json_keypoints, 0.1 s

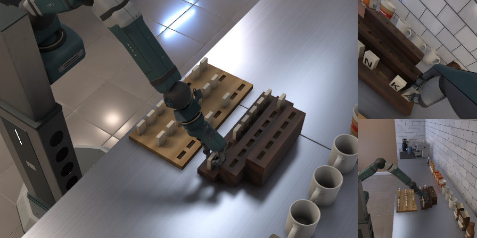R 51 -657 933, 0 1 -100, -4 -100 -1, 7, tips 15 35 124, 24 56 126, 6 57 125. Base. Camera -675 -1090 2099, 52 39 -76, 58 -81 -2
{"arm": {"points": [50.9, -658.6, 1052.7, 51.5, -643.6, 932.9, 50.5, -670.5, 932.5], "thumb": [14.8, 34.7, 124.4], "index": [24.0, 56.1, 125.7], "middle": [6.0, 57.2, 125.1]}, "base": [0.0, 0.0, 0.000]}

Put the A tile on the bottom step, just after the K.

{"arm": {"points": [50.8, -658.7, 1051.7, 51.4, -647.2, 931.8, 50.7, -667.2, 931.6], "thumb": [16.5, 46.8, 120.8], "index": [22.5, 48.8, 123.4], "middle": [5.8, 52.3, 123.2]}}
